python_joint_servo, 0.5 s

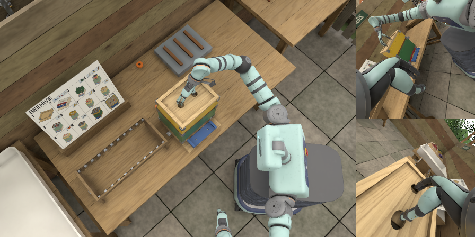R joints 117 82 -52 84 -103 104 140, 607 -261 306, -1 1 -100, 71 71 0, 73, tips 13 -3 104, 18 81 105, 3 85 105. L joints 77 109 -17 107 -69 109 103, 427 297 288, 0 0 -100, -12 99 0, 26, tips 12 -20 104, 17 -58 106, 3 -59 106. Torso joints 56. Base. Camera 599 354 1740, 3 -33 -94, -100 -7 -1
right.servo_j([2.036, 1.425, -0.905, 1.470, -1.802, 1.818, 2.446])
right.gripper.move(0.073)
right.move_thumb(0.013, -0.003, 0.104)
right.move_index(0.018, 0.081, 0.105)
right.move_middle(0.003, 0.085, 0.105)
left.servo_j([1.352, 1.909, -0.300, 1.859, -1.210, 1.911, 1.794])
left.gripper.move(0.026)
left.move_thumb(0.012, -0.020, 0.104)
left.move_index(0.017, -0.058, 0.106)
left.move_middle(0.003, -0.059, 0.106)
torso.move(0.056)
base.move(0.000, 0.000, 0.000)

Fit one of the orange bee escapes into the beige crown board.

right.servo_j([2.238, 1.344, -0.976, 1.274, -1.887, 2.001, 2.321])
right.gripper.move(0.071)
right.move_thumb(0.013, -0.002, 0.104)
right.move_middle(0.004, 0.080, 0.105)
left.move_middle(0.003, -0.059, 0.105)
